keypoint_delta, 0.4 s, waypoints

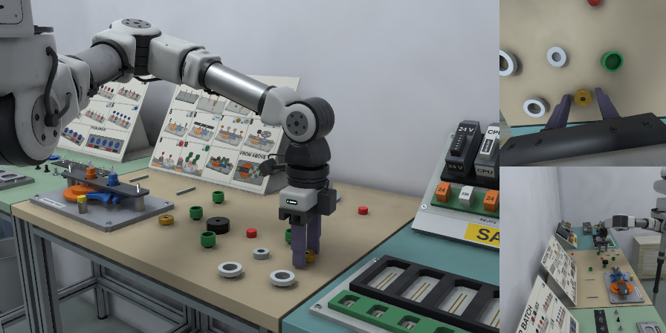R 89 352 754, 0 100 0, 51 0 86, 46. Base. Camera 368, 0 26 97, 100 2 0

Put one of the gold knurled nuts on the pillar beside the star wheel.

R500500500512500520488500479 B500500500
